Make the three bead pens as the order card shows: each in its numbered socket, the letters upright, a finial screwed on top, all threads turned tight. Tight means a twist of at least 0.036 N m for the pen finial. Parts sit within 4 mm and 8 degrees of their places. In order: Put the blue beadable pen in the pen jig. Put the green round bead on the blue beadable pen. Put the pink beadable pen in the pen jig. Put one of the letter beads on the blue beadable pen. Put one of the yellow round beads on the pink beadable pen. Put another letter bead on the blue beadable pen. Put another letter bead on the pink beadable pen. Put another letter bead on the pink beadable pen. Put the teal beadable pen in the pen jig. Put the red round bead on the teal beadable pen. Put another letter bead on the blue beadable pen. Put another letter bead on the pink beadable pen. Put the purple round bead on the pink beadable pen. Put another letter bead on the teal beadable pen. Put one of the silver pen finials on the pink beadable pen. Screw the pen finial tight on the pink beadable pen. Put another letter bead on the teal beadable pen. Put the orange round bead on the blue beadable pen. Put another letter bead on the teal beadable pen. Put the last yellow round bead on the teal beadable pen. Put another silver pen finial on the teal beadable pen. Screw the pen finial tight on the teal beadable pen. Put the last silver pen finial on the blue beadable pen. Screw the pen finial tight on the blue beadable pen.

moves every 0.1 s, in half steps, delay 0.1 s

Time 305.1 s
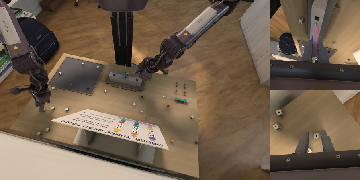C559 R381668317465587465429500570028e375558392 L511647364448581526481518404011e597557394

hold
L503502504
L505508505
L505510505
L504510503
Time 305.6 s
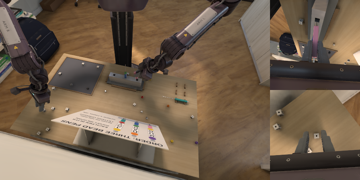C559 R381667317465587465429500570028e375558392 L511648365448581526480518404011e597558394

L504510503
L504510503500502500500
L504508503
L503508504
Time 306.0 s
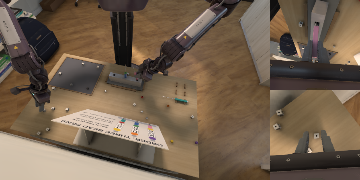C559 R381667317465587465429500570028e375558392 L512651365448581527480518404011e597559394

L503508504
L503508504
L500506502
L498504500
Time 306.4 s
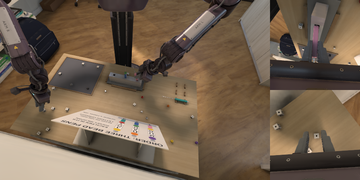C559 R381667317465587465429500570028e375558392 L512653365448581527480519404011e596560394

L498502500499500504500
L503502504495500509500
L505502505490498515500
L505502505490498515500
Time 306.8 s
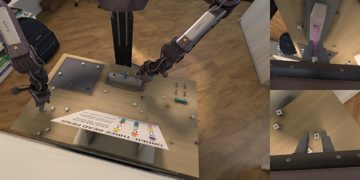C559 R382667317465587465429500570028e375558392 L512654365445580525479515403011e597561395

L505500505490500515500
L505500505492502515500
L505502505492500515500
L505502505492500513500
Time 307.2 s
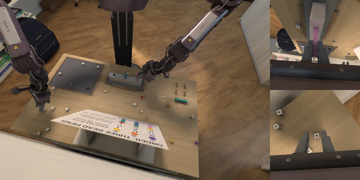C559 R382667317465587465429500570028e375558392 L513654366436575519478506403011e602563400

L505502505491500511500
L505502505495500509500
L503500504
hold
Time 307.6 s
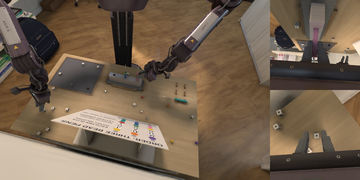C559 R382667317465587465429500570028e375558392 L514655367431571515478500402011e605564405

hold
R500504502 L500502502
R498512502 L500508502
R496522503 L500516502
R496530503 L500520502
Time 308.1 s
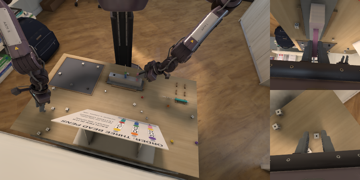C559 R381669317465587464429500570028e375558391 L514655367431571516478500402011e605565405

R498532502 L500522502
R498528502 L500522502
R500518502 L500516502
R500508502 L500508502500500500500
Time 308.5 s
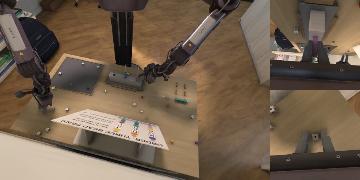C559 R381676317465587465429500570028e377562389 L514660367431571516478500402011e604567404

R500502502
hold
hold
R500498502500500500472 L500500502500500500521
Le495496493
